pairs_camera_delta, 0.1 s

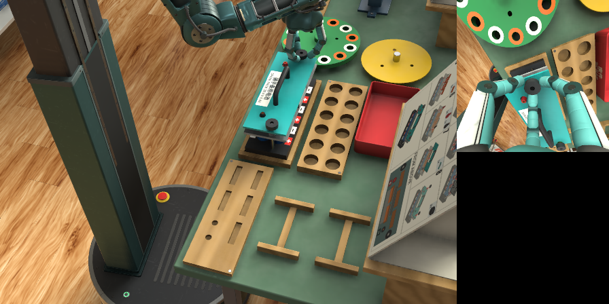R 186 -253 1553, 8 67 74, 33 68 -65, 29, tips 0 -26 152, 19 11 153, -18 11 153. Base. Camera 1114, -8 -67 -74

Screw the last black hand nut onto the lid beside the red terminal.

position x=-1 y=+0 z=+0 rotation rx=+2.0 ry=+17.8 rz=+19.6 grip=-12 thumb thumb_x=+0 thumb_y=+8 thumb_z=-3 index index_x=-9 index_y=-5 index_z=-5 middle middle_x=+9 middle_y=-5 middle_z=-5 | base forward=+0 left=+0 turn_left=+0.0
